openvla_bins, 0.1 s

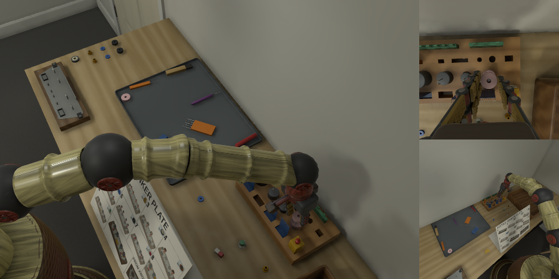R 248 210 1178, 17 50 85, 50 70 -51, 32. Base. Camera 1196, -1 -58 -81

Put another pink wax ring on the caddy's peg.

128 128 128 128 128 128 42 128 128 128
